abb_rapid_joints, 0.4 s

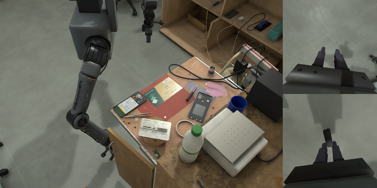R joints -28 40 -28 70 -17 -24 -12, 70 -413 63, 0 0 -100, -90 44 0, 20. L joints 110 60 -122 143 -74 -5 -11, 295 264 536, 0 0 -100, 0 -100 0, 32. Torso joints 12. Camera 308 -1095 1696, -3 60 -80, 100 4 -1
T_ROB_R: MoveAbsJ [-28.4,39.5,-28.0,70.0,-17.1,-23.8,-12.0], vmax, fine, tool0;
T_ROB_R: g_MoveTo 20.3;
T_ROB_L: MoveAbsJ [110.1,60.2,-121.7,142.5,-73.6,-4.9,-11.0], vmax, fine, tool0;
T_ROB_L: g_MoveTo 31.8;
Set_torso [12.2];

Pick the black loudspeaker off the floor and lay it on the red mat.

T_ROB_R: MoveAbsJ [-27.7,39.0,-28.5,68.7,-17.0,-23.3,-12.3], vmax, fine, tool0;
T_ROB_R: g_MoveTo 17.3;
T_ROB_L: MoveAbsJ [109.8,60.0,-122.4,142.2,-73.0,-5.6,-11.3], vmax, fine, tool0;
Set_torso [28.7];
